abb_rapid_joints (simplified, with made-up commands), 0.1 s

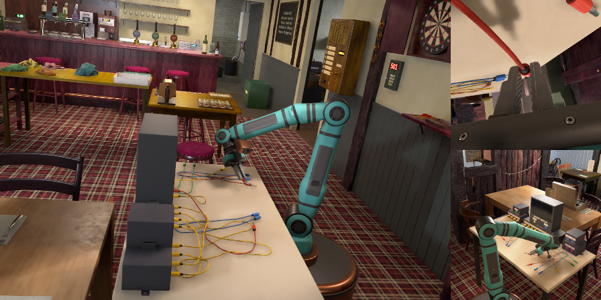R joints 29 -11 129 31 100 -142, 390 -52 65, -24 72 -65, -95 -31 1, 12. Camera 1056 1527 767, -32 -89 -32, -95 30 12
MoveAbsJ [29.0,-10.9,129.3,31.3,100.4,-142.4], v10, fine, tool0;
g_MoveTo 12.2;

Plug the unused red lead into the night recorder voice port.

MoveAbsJ [29.8,-12.2,129.0,38.1,94.3,-132.5], v300, fine, tool0;
g_MoveTo 0.2;
